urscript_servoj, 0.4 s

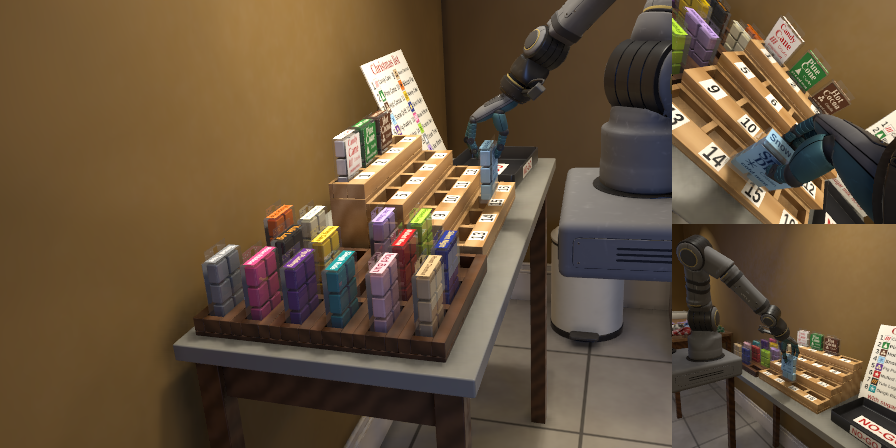R joints 129 30 78 136 6 15 -63, 324 -222 931, 0 0 -100, 100 -2 0, 20, tips 13 23 104, 18 55 105, 4 56 105. Torso joints 572. Base. Camera 131 1097 1259, 35 -88 -32, -94 -33 -10
servoj([2.2457, 0.5206, 1.3532, 2.3711, 0.0966, 0.2649, -1.0920])
rq_move(190)
set_thumb([0.013, 0.023, 0.104])
set_index([0.018, 0.055, 0.105])
set_middle([0.004, 0.056, 0.105])
set_torso([0.572])
set_base([0.000, 0.000, 0.0000])

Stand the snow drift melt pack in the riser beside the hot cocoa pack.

servoj([2.0903, 0.5117, 1.2775, 2.0559, 0.0917, 0.4563, -1.0261])
rq_move(238)
set_thumb([0.014, 0.037, 0.100])
set_index([0.018, 0.046, 0.102])
set_middle([0.004, 0.052, 0.103])
